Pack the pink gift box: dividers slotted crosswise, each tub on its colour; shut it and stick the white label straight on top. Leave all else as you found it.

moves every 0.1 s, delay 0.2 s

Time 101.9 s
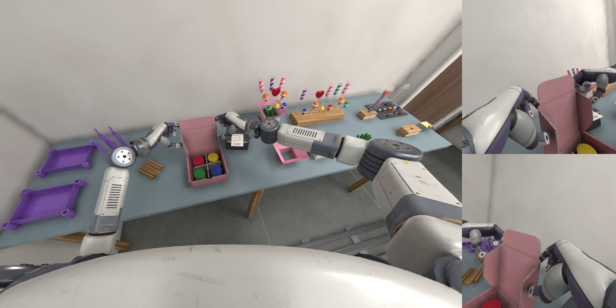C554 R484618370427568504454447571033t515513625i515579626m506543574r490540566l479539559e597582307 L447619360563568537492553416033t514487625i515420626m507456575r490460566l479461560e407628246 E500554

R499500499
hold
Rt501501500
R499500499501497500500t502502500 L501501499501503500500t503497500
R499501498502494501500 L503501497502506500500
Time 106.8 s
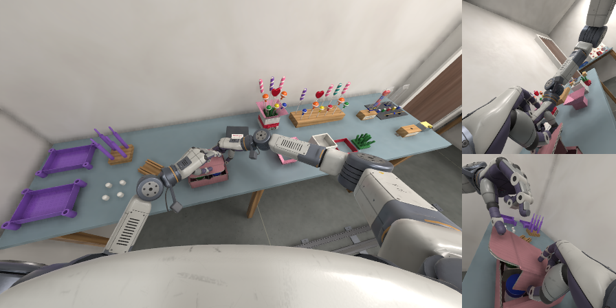C554 R483645350449584480416457534034t514513624i515581625m506544570r490541562l478540556e590594304 L483621329556568546447573456032t515486624i515420625m507456575r490460566l478461559e411629227 E500554

Rt502507499i500494499r500500497 L501521497
Rt502504500i500498500m500500498l500500499 L500521500
Rt501501500i500501500m500501500r500501500 L498521504t500502501
Rt501495501i500506501m500500506r500499506l500499505 L497520507
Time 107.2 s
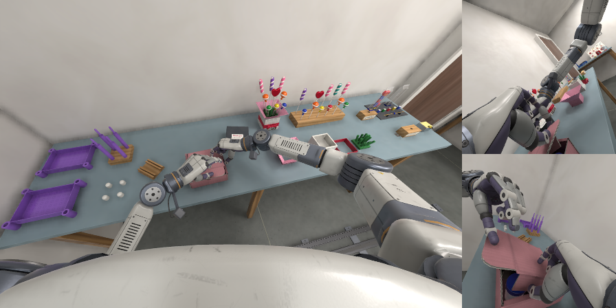C554 R483645349449584480416457534027t514517624i515575625m506544568r490541560l479541554e589594304 L483628327556568546447573456031t515484624i515420625m507456575r490460566l478461559e412628222 E500554

R499500501m500500506 L497518511t500503501
R500500502501497500500t501496500m500500506 L497515513t500503500
R500500503503493499500t501497500i500501500m500500503r500500502 L497511514t500503500
R500500504505487498500 L497509512t500503500
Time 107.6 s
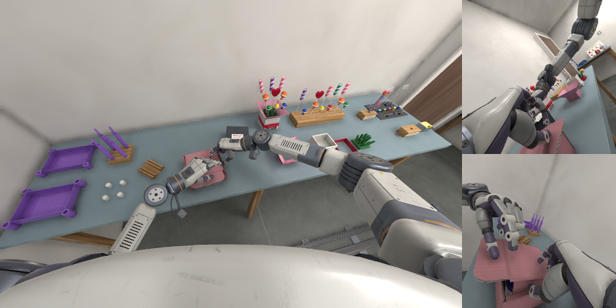C554 R483645350449584480416457534031t515515625i515579625m506544572r490540564l479540558e589594305 L483635329556569546447573456031t515485625i515420625m507456575r490460566l478461559e411628224 E500554

R499499506507483498500 L498505510t499503500
R500499507507481501500t500501500 L499503506
R502500507508482505500
R504501506507487510500
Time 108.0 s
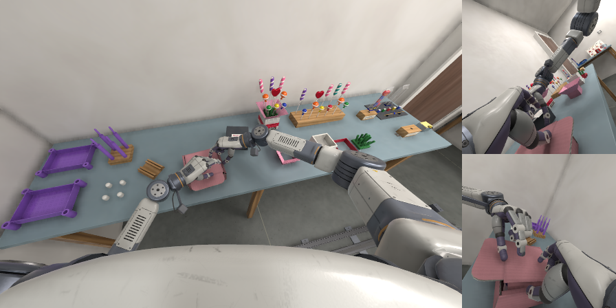C554 R483645351454586477412457519034t515513625i515580626m506544574r490540566l479540559e585594307 L482639334556568546447573456032t516486625i515420625m507456575r490460566l478461559e412629227 E500554

R505502504505492513500
R504502502502497514500
R503501501500499511500 Lt498503499
R502500500500500508500
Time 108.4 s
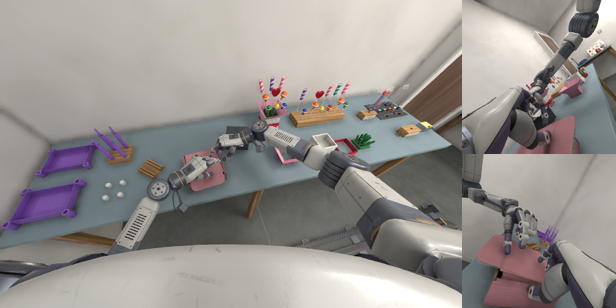C554 R484645353449583476415447499033t515514625i515580626m506544574r490540566l479540559e578597307 L482639335556569546447573456032t516486625i515420625m507456575r490460566l478461559e412629228 E500554

Re501501500
Lt499502500
Lt499501500
hold
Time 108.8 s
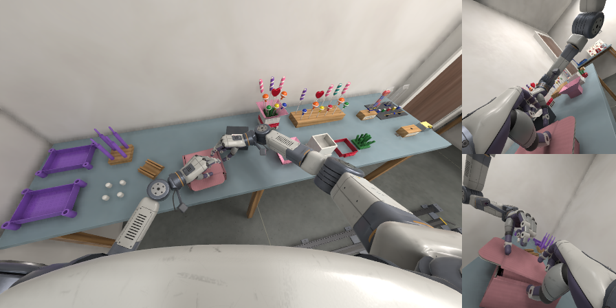C554 R485645353440576476422438498033t515514625i515580626m506544574r490540566l479540559e576601305 L482639335556569546447573456033t515487624i515420625m507456575r490460566l478461559e412629228 E500554

Lt499501501
R500498500 L499499500
R500497500 L499496500t500500501
R500495500498501498500 L499491500
R500494499497503497500 L497486498t501499500
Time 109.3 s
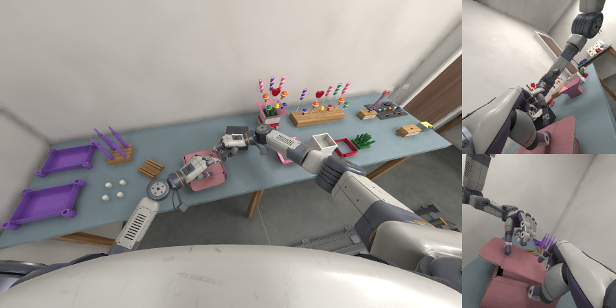C554 R485644353440576476422438498033t515514625i515580626m506544574r490540566l479540559e577600306 L481638335556569546447573456034t514487625i515420625m507456575r490460566l478461559e412629228 E500554

R499493497494507494500 L490480492501501499500
R497494495492510491500 L481476485501502499500t501499500
R496496495490512489500 L469478476501503499500
R495498495490513488500 L459486469501504498500e478480467
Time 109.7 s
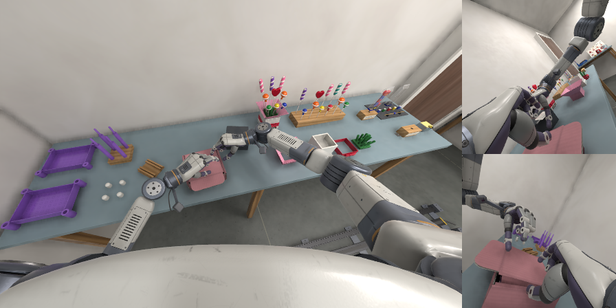C554 R485642352443578475419442506033t515514625i515580626m506544574r490540566l479540559e580599305 L479632333557568546448573457033t515487625i515420625m507456575r490460566l478461559e410628227 E500554

R496500496492510490500 L455503468501505498500e489483461
R497499497495507493500 L456519470502505498500
R500500499497504497500 L465532478501505498500
R500500500 L475538487501504498500
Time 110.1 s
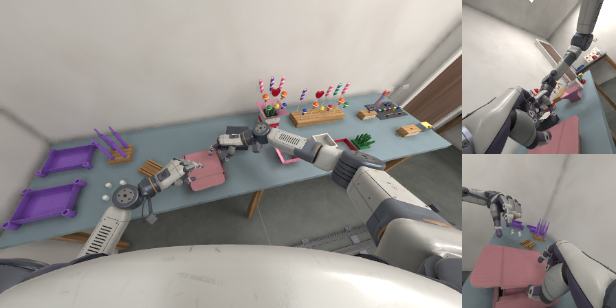C554 R483642351451583474413456524033t515514625i515580626m506544574r490540566l479540559e586594306 L464629322560566544447575461033t515486625i515420625m507456575r490460566l478461559e402622216 E500554

L487535496
L494527501
L499515502500501500500
hold
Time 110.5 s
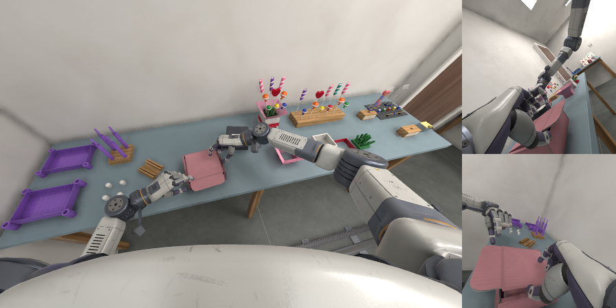C554 R483642350451583474413458527033t515514625i515580626m506544574r490540566l479540559e587593307 L456642317564564543447577464033t515486625i515420625m507456575r490460566l478461559e406622210 E500554

hold
hold
L502500500
L504500501
L508500503
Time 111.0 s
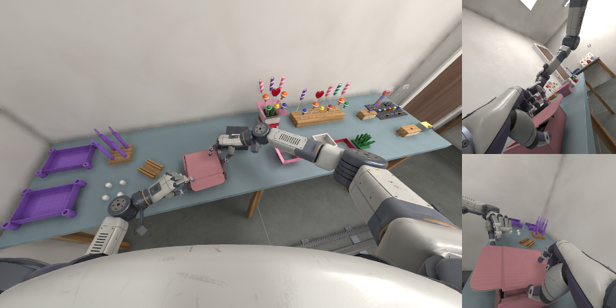C554 R483642350451583474413458527033t515514625i515580626m506544574r490540566l479540559e586593307 L456644317564564542446577465033t515486625i515420625m507456575r490460566l478461559e407623211 E500554

L512500504
L516500505
L516498505
L514494505
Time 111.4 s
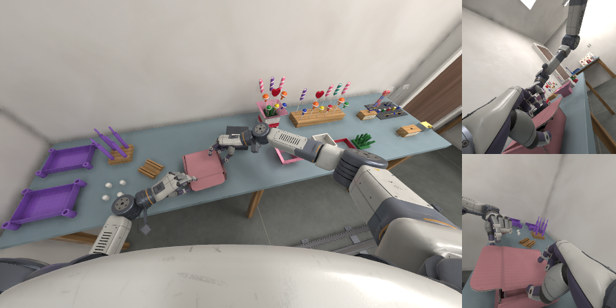C554 R483642350451583474413458527033t515514625i515580626m506544574r490540566l479540559e586593307 L459645318564564542446577465033t515486625i515420625m507456575r490460566l478461559e408624212 E500554

L510490504500499500500
L506485503e493498503
L502481503
L500478503
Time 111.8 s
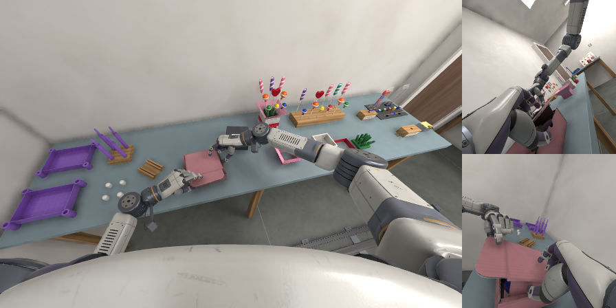C554 R483642350451583474413458527033t515514625i515580626m506544574r490540566l479540559e586593307 L464642320564564543447576464033t515486625i515420625m507456575r490460566l478461559e409625214 E500554

L499477504
L498478505
L498479506
L498481506
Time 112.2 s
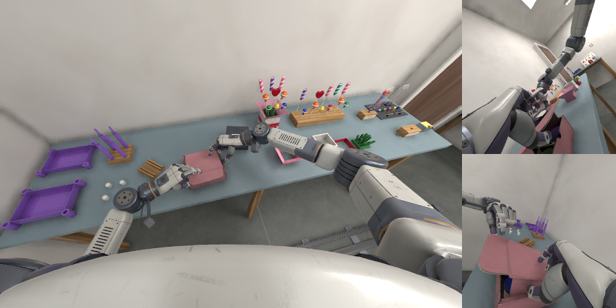C554 R483642350451583474413458527033t515514625i515580626m506544574r490540566l479540559e587593307 L464634321563565543447576464033t515486625i515420625m507456575r490460566l478461559e405623215 E500554

L498483506
L497488504
L495493501
L491499497
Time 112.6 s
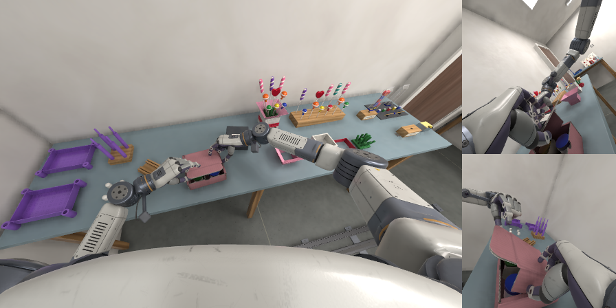C554 R483642350451583474413458527033t515514625i515580626m506544574r490540566l479540559e587593307 L463627324563564543447576464033t515486625i515420625m507456575r490460566l478461559e401622218 E500554

L487501495
R500500500 L484503496500500499500
L482505498500500498500
L481510504500498496500
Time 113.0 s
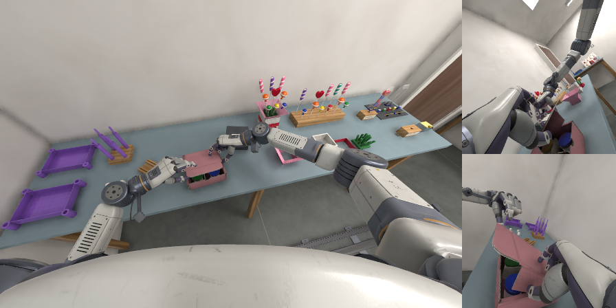C554 R483642350451583474413458527033t515514625i515580626m506544574r490540566l479540559e586593307 L460626323563564543447577464033t515486625i515420625m507456575r490460566l478461559e400621217 E500554

L482514510501497494500
L485520518501496492500
L487524524501496490500
L489525526501496490500
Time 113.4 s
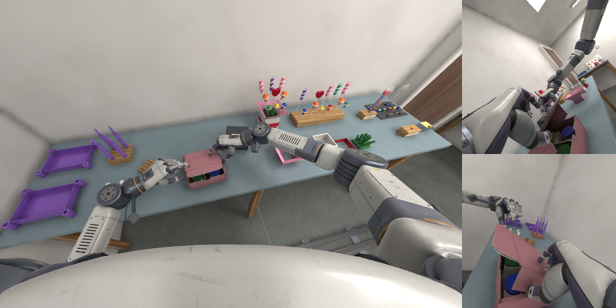C554 R483642350451583474413458527033t515514625i515580626m506544574r490540566l479540559e587593307 L453630325566560545452580463033t515486625i515420625m507456575r490460566l478461559e403622216 E500554

L491524524501496491500
L496519519501497493500
L500515513500498495500
L502511508e506503508
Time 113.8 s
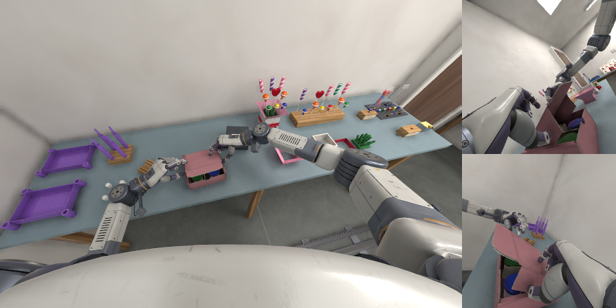C554 R483642350451583474413458527033t515514625i515580626m506544574r490540566l479540559e586593307 L449639334571551549465586462033t515486625i515420625m507456575r490460566l478461559e411628223 E500554

L503508504500499499500e502501503
L502505501
L501503500
hold
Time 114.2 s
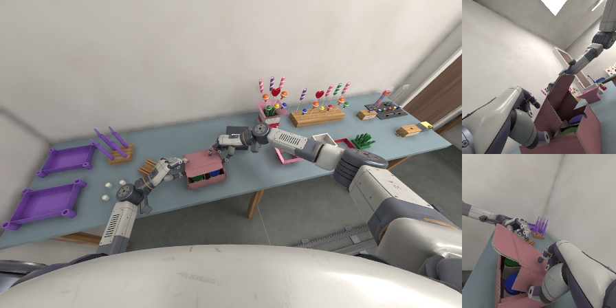C554 R483642350451583474413458527033t515514625i515580626m506544574r490540566l479540559e586593307 L450642337572548550469587462031t516485625i515420625m507456575r490460566l478461559e414630227 E500554

Lt499503500
Lt499504499
hold
Lt499505500
hold
R498501500 Lt499506500
R496501500 Lt499506500
R493502499
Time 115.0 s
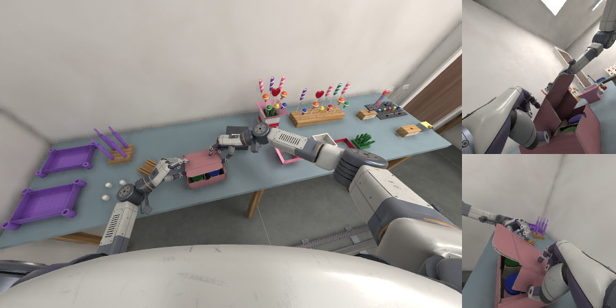C554 R483642350451583474413458527033t515514625i515580626m506544574r490540566l479540559e586593307 L450643337572548551469587462030t515484624i515420625m507456575r490460566l478461559e414630227 E500554

R492502499 L500502500t499507501
R490503498501501500500
R490504497t500502500 Lt499507501
R491505497501502500500 Lt499508500
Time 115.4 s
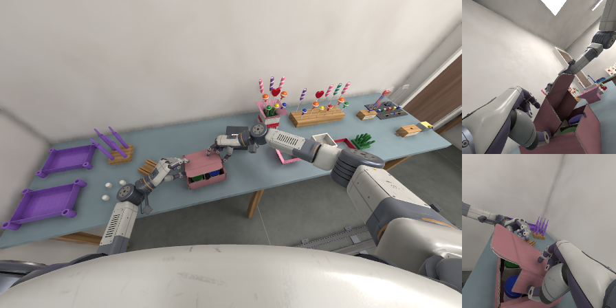C554 R481642350451583474413458527034t515512624i515580626m506544574r490540566l479540559e585593307 L450642337572548551469587462031t515484624i515420625m507456575r490460566l478461559e414630227 E500554

R494505498501502500500t500503500
R496506498501503500500
R498505499t500504500 Lt500509500
R499505499
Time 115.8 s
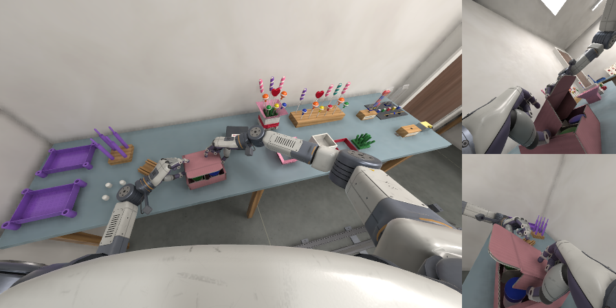C554 R479644349451584476414458528035t515512624i515580625m506544574r490540566l479540559e584594307 L450642337572548551469587462031t515484624i515420625m507456575r490460566l478461559e414630227 E500554

R499503500501501501500t501505500
Lt500509500
Lt500510500
Rt502505500
